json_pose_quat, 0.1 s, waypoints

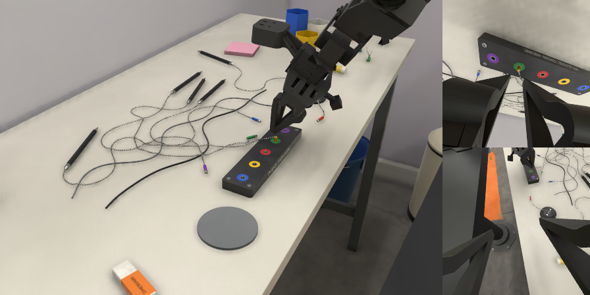R 347 -171 182, -4 66 -75, 99 11 5, 66. L 421 142 49, 48 7 -87, -17 99 -1, 19. Camera 140 701 392, 49 -69 -53, -82 -57 0
{"right": {"position": [0.347, -0.171, 0.182], "rotation": [0.248, -0.617, -0.704, -0.250], "gripper": 0.066}, "left": {"position": [0.421, 0.142, 0.049], "rotation": [0.251, -0.083, 0.964, 0.015], "gripper": 0.019}}

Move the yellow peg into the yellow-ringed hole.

{"right": {"rotation": [0.248, -0.618, -0.703, -0.250]}, "left": {"position": [0.420, 0.141, 0.037], "rotation": [0.259, -0.071, 0.963, 0.020]}}
